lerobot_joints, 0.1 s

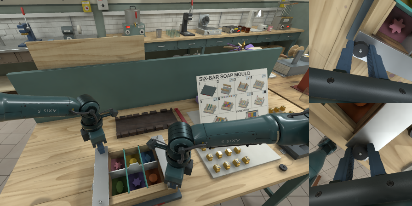R joints 81 28 -103 111 -104 77 13, 369 -65 95, 0 0 -100, 96 -29 0, 24. L joints 94 38 -118 88 -86 64 -11, 499 214 95, 0 0 -100, -86 -51 0, 24. Torso joints 509. Base. Head 0 36. Camera 117 0 592, 81 0 -59, 0 -100 0
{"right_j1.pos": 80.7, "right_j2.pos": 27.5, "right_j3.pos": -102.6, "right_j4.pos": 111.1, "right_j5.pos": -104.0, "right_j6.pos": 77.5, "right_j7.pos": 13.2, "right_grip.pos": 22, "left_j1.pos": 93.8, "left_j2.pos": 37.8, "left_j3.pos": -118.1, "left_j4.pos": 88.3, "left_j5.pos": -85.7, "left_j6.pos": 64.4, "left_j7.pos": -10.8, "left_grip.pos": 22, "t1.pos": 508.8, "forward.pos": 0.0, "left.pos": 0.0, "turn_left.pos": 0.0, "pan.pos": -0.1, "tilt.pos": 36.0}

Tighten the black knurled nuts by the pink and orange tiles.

{"right_j1.pos": 79.0, "right_j2.pos": 27.7, "right_j3.pos": -101.2, "right_j4.pos": 110.9, "right_j5.pos": -105.1, "right_j6.pos": 78.5, "right_j7.pos": 40.7, "right_grip.pos": 0, "left_j1.pos": 92.8, "left_j2.pos": 38.2, "left_j3.pos": -117.0, "left_j4.pos": 88.0, "left_j5.pos": -86.2, "left_j6.pos": 64.7, "left_j7.pos": -39.2, "left_grip.pos": 0, "t1.pos": 510.9, "forward.pos": 0.1, "left.pos": -0.1, "turn_left.pos": 0.0, "pan.pos": -0.1, "tilt.pos": 35.9}
